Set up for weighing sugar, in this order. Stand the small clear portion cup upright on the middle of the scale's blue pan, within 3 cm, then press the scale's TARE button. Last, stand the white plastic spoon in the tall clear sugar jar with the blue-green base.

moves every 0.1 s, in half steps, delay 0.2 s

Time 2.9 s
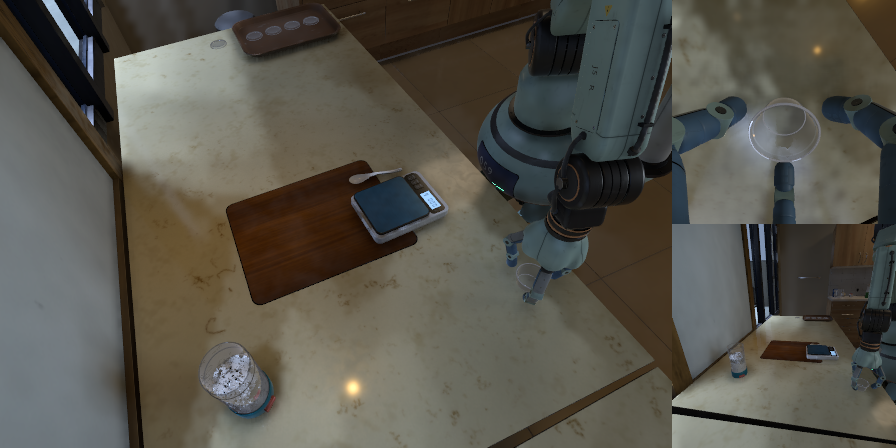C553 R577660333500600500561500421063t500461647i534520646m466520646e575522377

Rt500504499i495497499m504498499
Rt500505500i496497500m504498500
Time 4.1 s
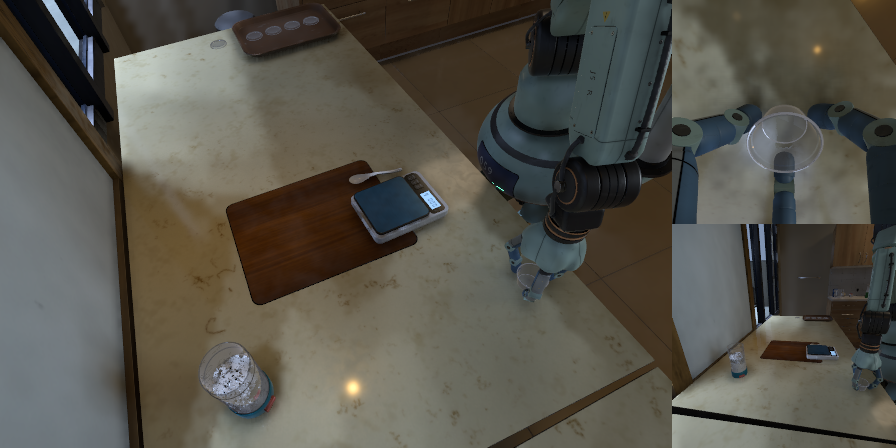C553 R576660333500600500561500421040t500473646i524514646m475515646e575522377

hold
R500478503
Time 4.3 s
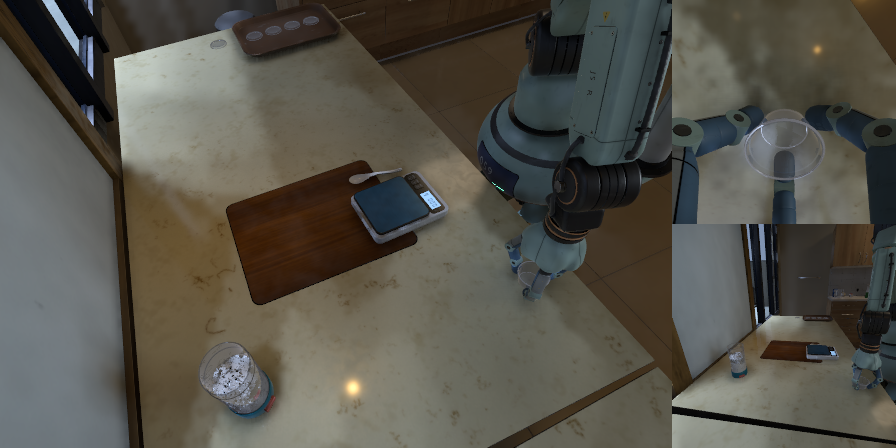C553 R576660333500600500561500421038t500474646i523514646m476514646e575522377

R498456509i497498499
R489442522500506500500
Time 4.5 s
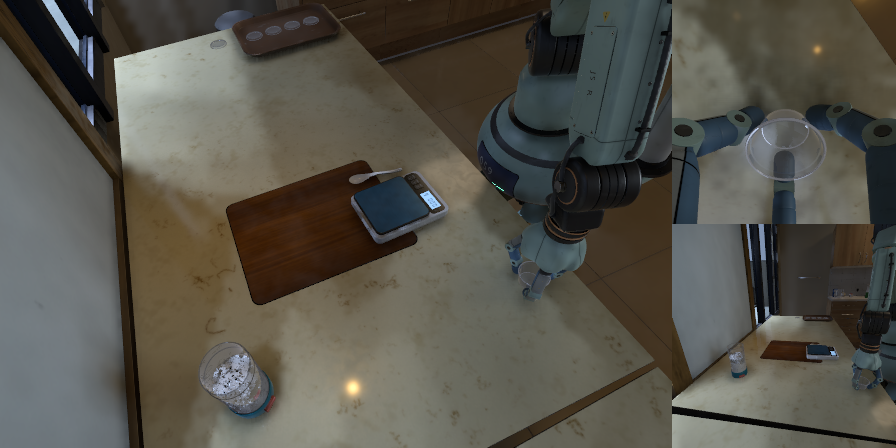C553 R576658333500600500561500420038t500475646i524514646m476514646e575521379

R476440532500512500500
R451458546500522500500
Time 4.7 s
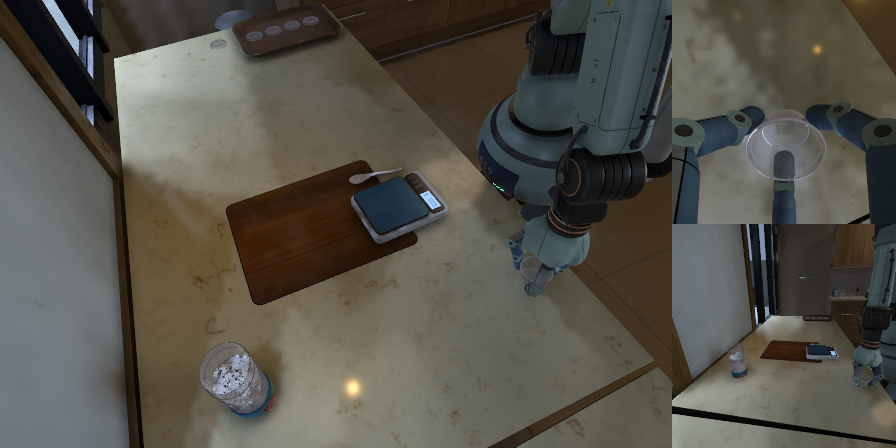C553 R576654334500600500560500420038t500475646i524514646m476514646e576517385

R428480554503530500500
R419494559503532500500
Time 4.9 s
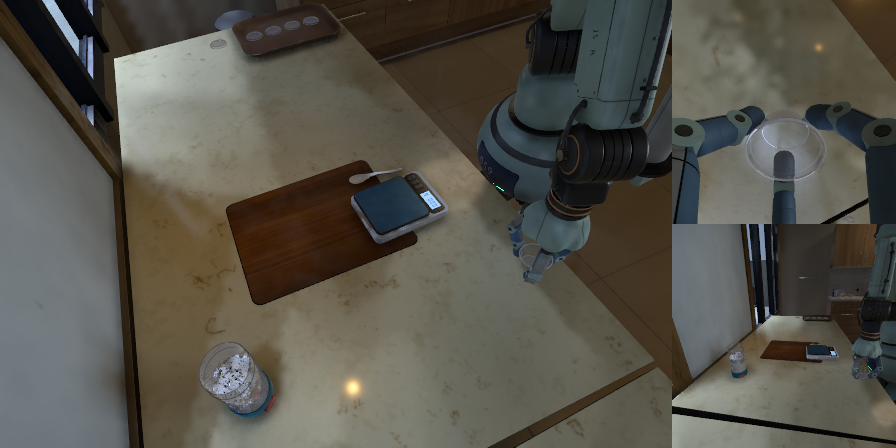C553 R572647338500600499555499417038t500475646i524513646m476514646e576514392

R417498558502534501500
R418498561502536501500
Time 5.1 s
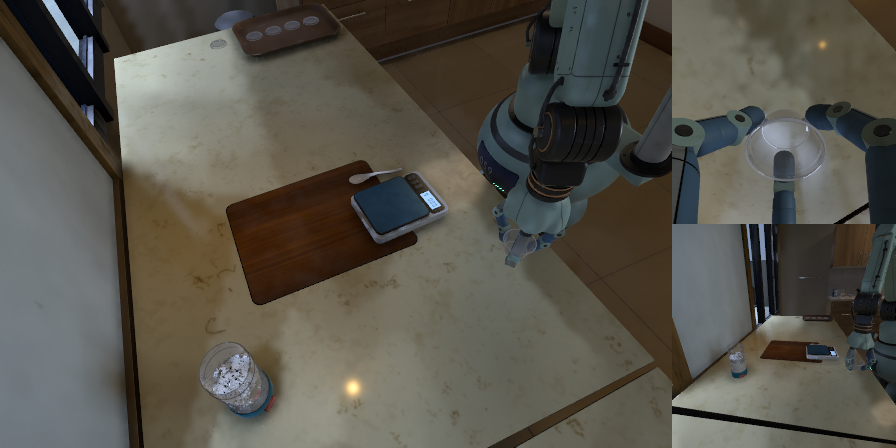C553 R564646345501600500545500411038t500475646i524513646m476514646e574513397

R418500561502534501500
R415500561500534503500
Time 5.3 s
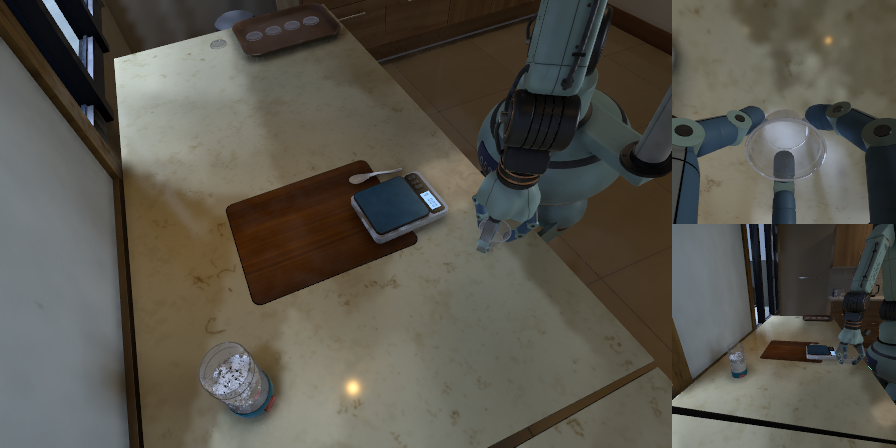C553 R555646351501600500533500406038t500475646i524513646m476514646e573513400

R416498560500536503500
R416498560502536501500
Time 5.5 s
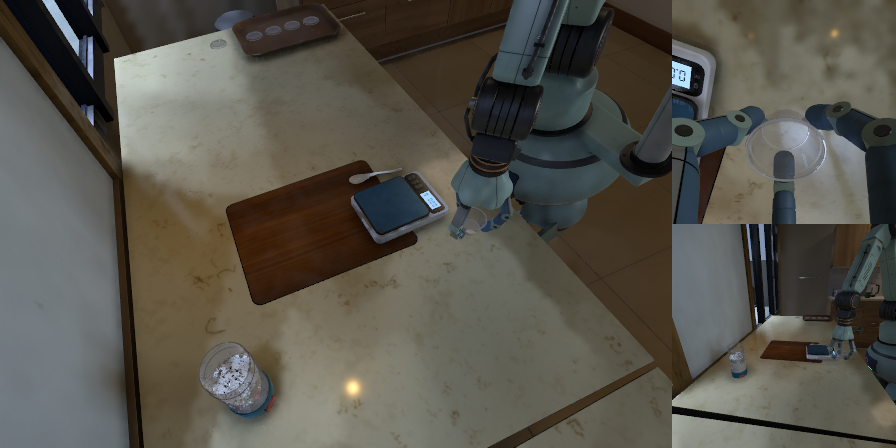C553 R546646358501600500520500402038t500475646i524513646m476514646e571513403

R417500558502534501500
R421500556502532501500
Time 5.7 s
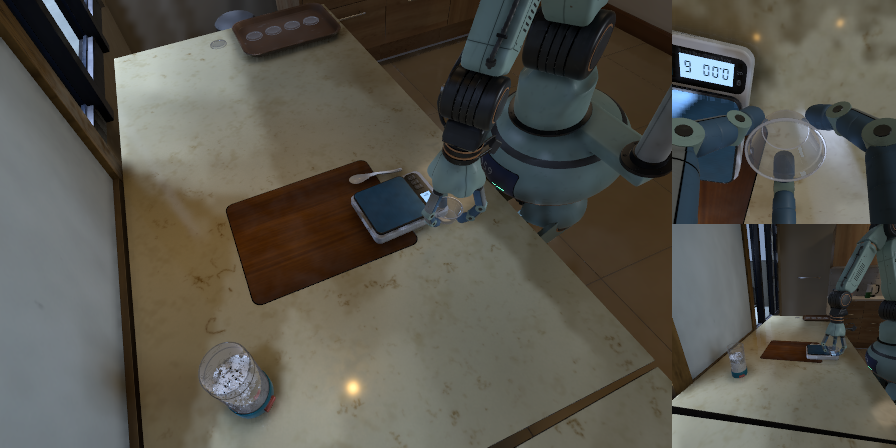C553 R537645364500600499506499400038t500475646i524513646m476514646e569513405

R428500554502530501500
R444500538502522501500
